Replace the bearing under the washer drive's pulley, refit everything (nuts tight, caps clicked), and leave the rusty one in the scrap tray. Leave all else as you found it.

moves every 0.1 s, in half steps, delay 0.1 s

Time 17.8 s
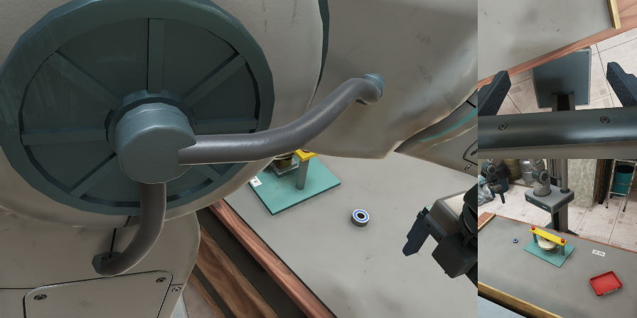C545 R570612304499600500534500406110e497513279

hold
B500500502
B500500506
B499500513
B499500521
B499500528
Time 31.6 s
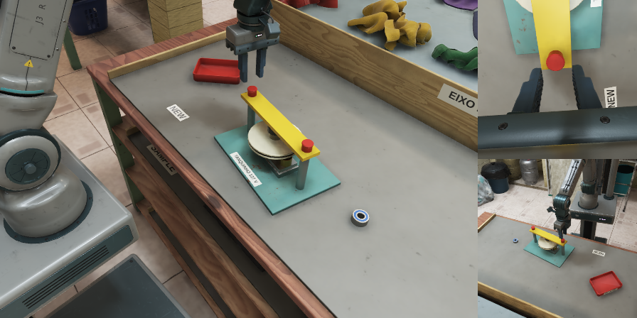C545 R513619440500600500412500452033e447522396

hold
R502510499
R504530501
R506542500
R504544499
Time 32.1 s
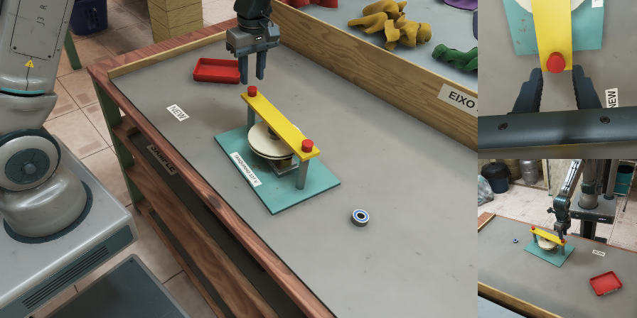C545 R513621440500600500412500452033e448523397

R500536500
R500524500
R500518500
R500514500
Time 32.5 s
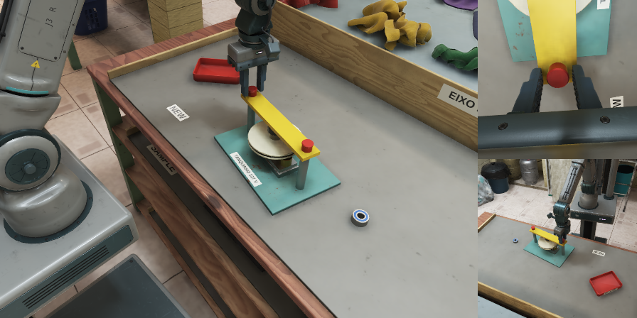C545 R513629440500600500412500452033e451525399

R500510500
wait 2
R500502500
R499498498
R499496498
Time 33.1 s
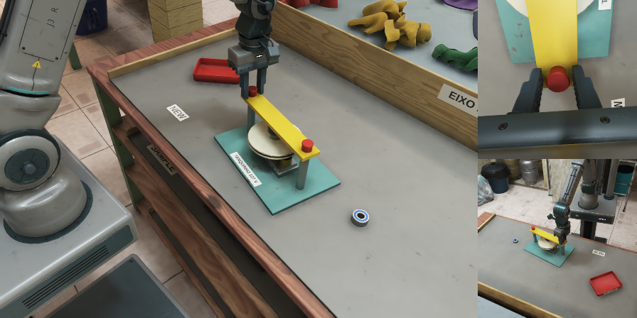C545 R514631440500600500412500452033e451525399

hold
hold
R501500502500500500467
hold
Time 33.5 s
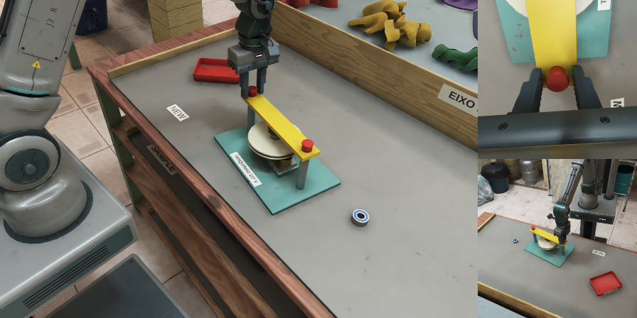C545 R513630440500600500412500452033e451525399

hold
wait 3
R500488500
R500476500
R500466500
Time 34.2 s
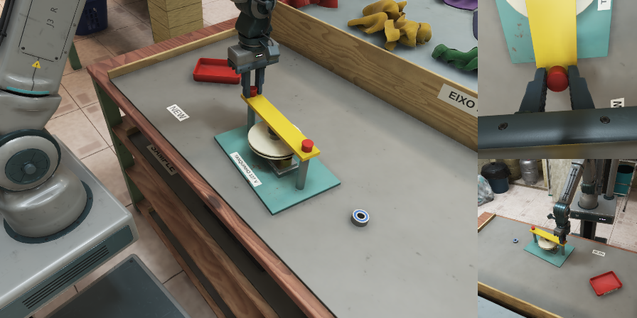C545 R513630440500600500412499452023e451525399

R500458500
R499462502
R500494500
hold
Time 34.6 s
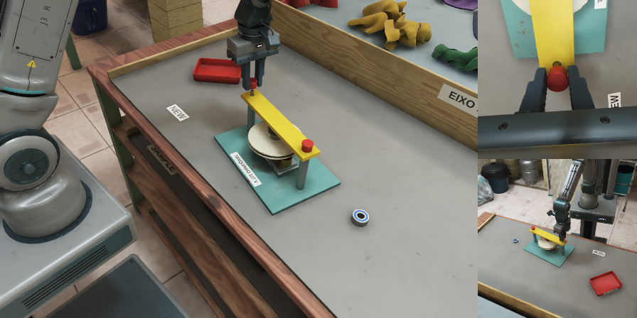C545 R513624440500600500412500452023e449523398

hold
hold
hold
R500478500
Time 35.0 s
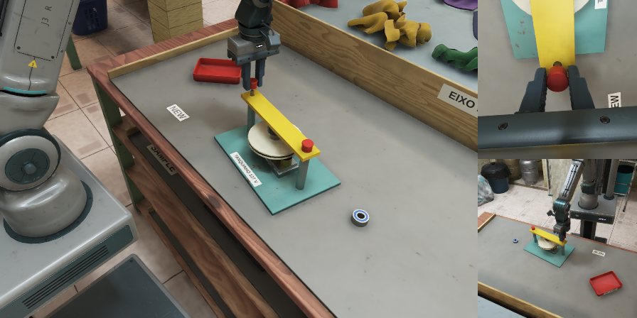C545 R514625440500600500412500452023e449524398

R499454498
R506438492
R516440485
R533466470
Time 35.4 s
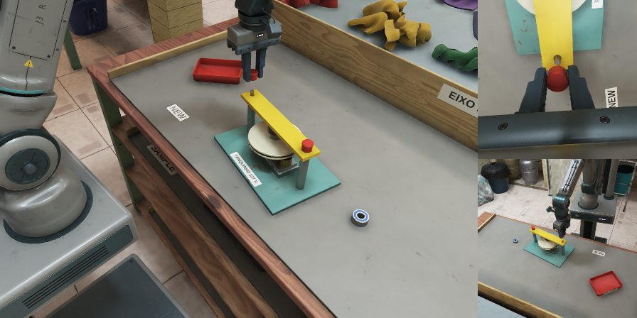C545 R514615439500600500412500452023e447521394

R547498455
R561526445
R569538436
R573544430
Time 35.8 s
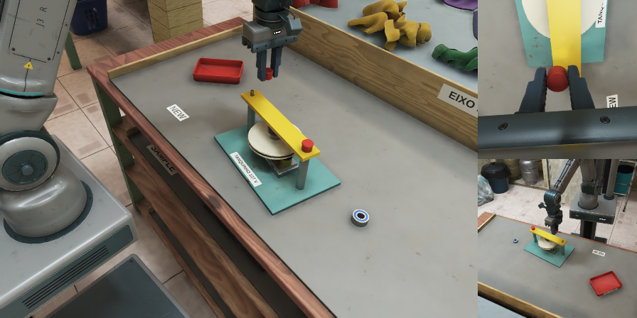C545 R523614431500600500412499452023e451523393

R575546428
R577548429e561532482
R577546429
R577546427
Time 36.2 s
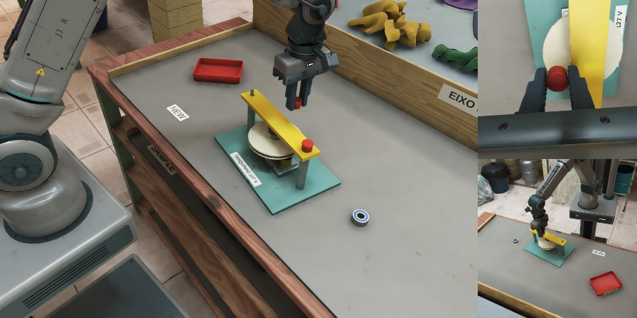C545 R539624416499600500412499452023e464529391

R575546430
R573546430
R573546430
R570544433
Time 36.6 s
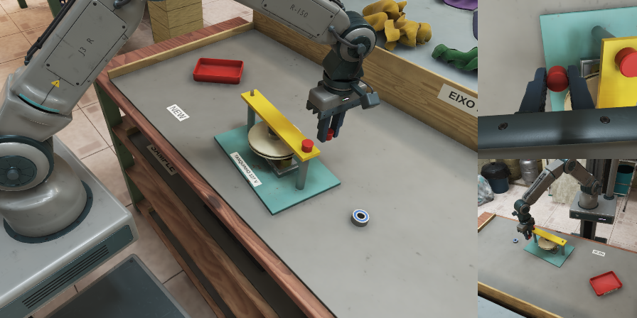C545 R558635399499600500412499452023e481542385

R564546440
R550554452
R536564466
R518574484
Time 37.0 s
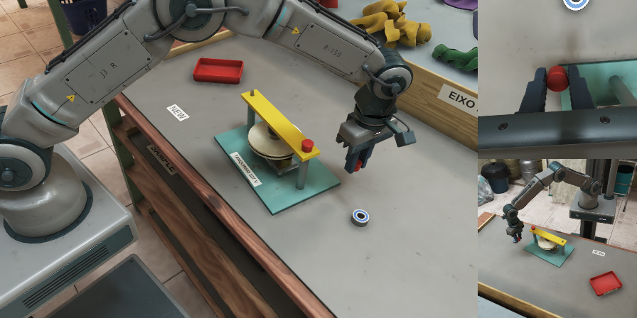C545 R570646387499600500412499452023e491554381

R507574494
R500558500
R500540500
R500526500
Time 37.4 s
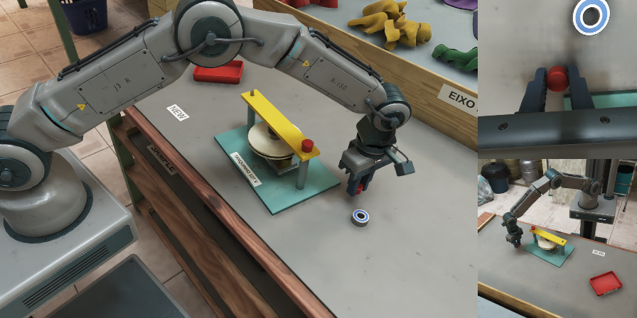C545 R572660386499600500412500452023e495561381

R500520500
hold
R500508500
hold
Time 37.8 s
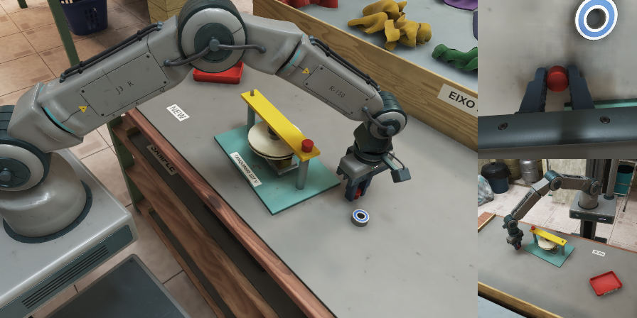C545 R572663386500600500412500452023e495562381

hold
R500508500500500500510
R500508500500500500508
hold
R500506500
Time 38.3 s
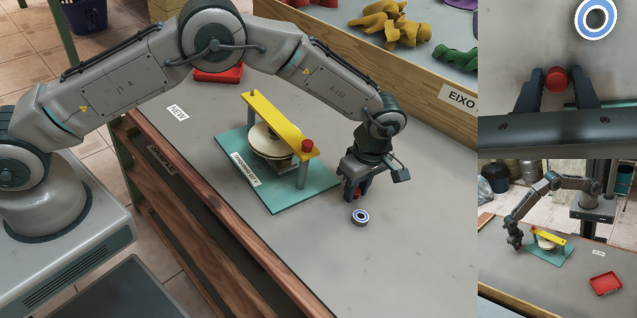C545 R572663386500600500412500452031e495562381

R500494500
R500474500
R500444500
R500416500
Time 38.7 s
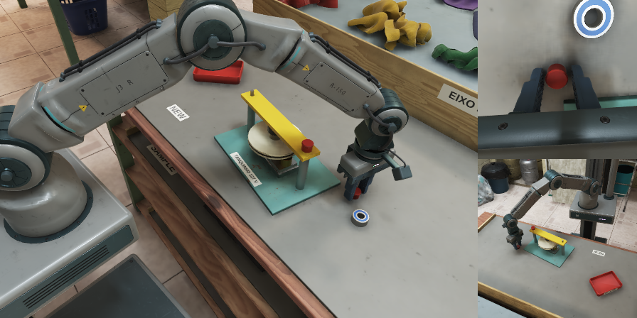C545 R572660386500600500412500452031e494561381

R492404502
R478402504
R459408508
R440416509
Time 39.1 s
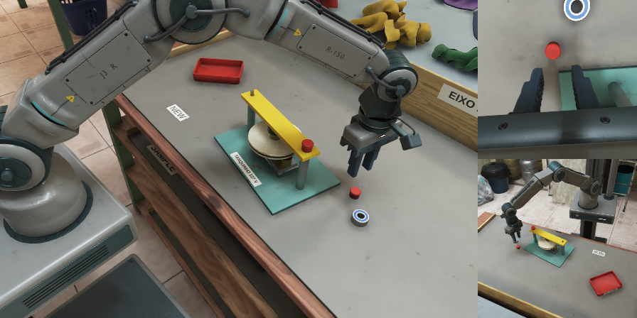C545 R569640386500600500412500452031e488550381

R430422510
R426426511
R428430511
R434438511
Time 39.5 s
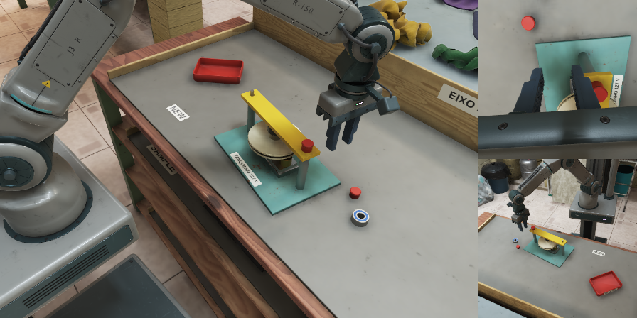C545 R552621389501600500412501452031e470531381

R442460509e449460488
R450492508
R464518506
R483534505
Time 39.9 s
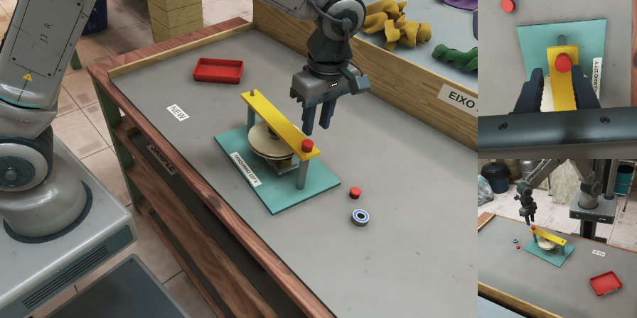C545 R541618390500600500412500452031e461524379

R496532501
hold
hold
hold
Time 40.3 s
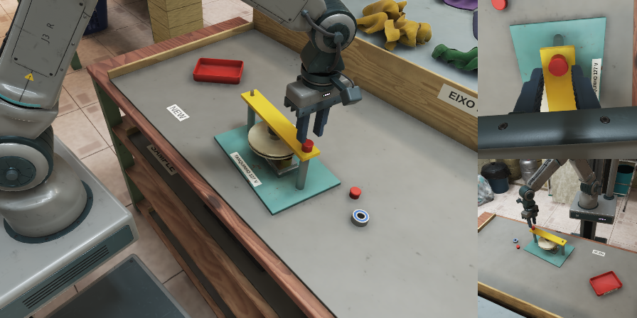C545 R541622391500600500412500452031e462525380

R500500500
R500502500
R499514498
R499526498
R499530498
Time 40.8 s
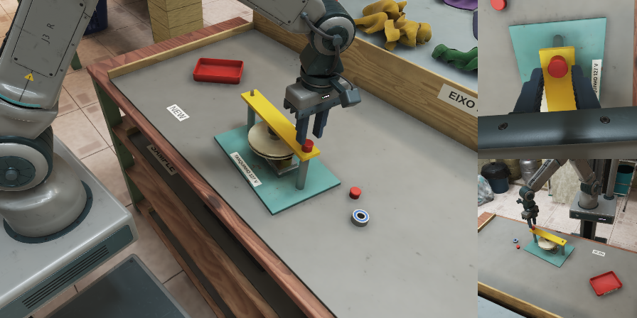C545 R540625390500600500412500452031e463526380

R500528500
R500524500
R500518500
R500508500
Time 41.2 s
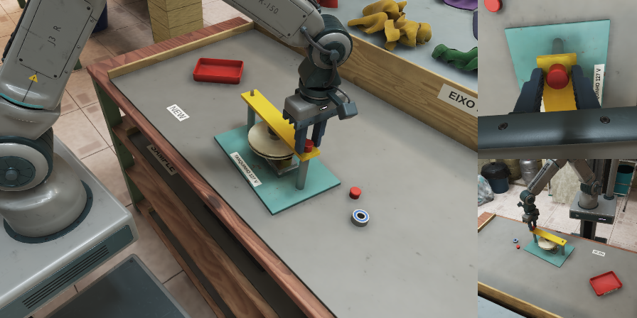C545 R541630390500600500412500452031e465527381

hold
R500500500500500500469
R500500500
hold
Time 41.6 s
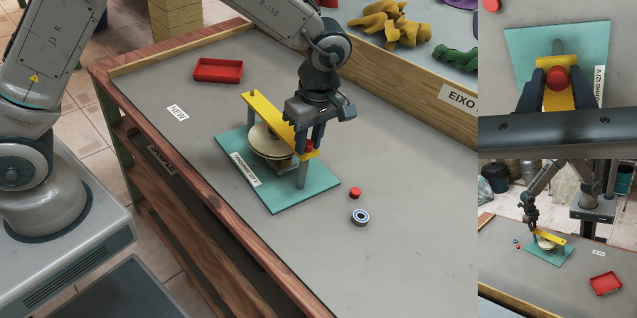C545 R541630390500600500412500452024e465527381

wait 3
R500488500
R500476500
R500466500
R500458500
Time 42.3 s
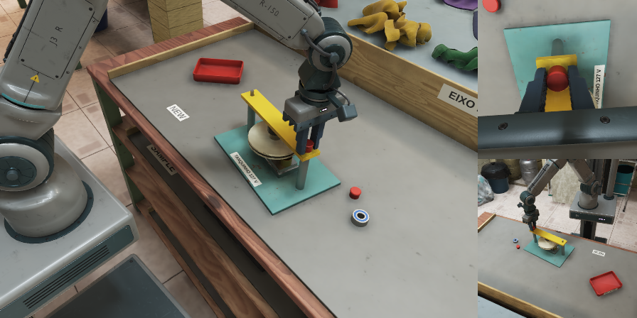C545 R540630390499600500412499452023e464527381

R501460498
R498476501
hold
hold
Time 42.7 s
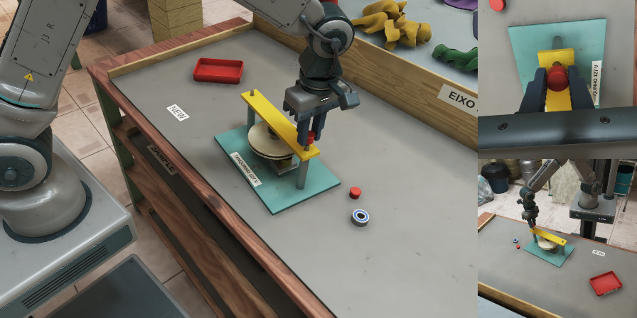C545 R541625390500600500412500452023e463525380

hold
hold
R500478500
R499458496
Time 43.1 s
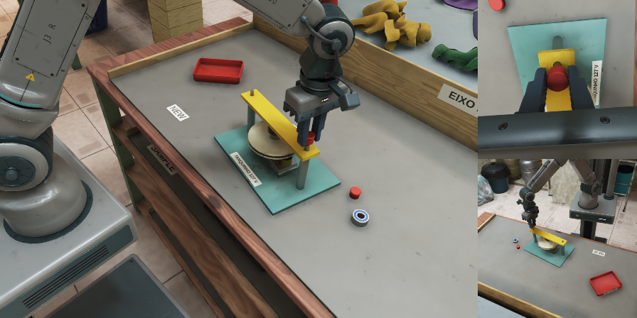C545 R541625390500600500412500452023e463526380

R494462479
R491486461
R487520448
R485550442
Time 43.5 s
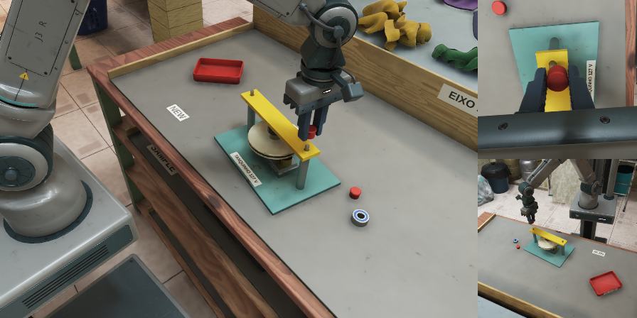C545 R540618386500600500412500452023e460523378

R483574436
R483582430
R483584430
R483586436
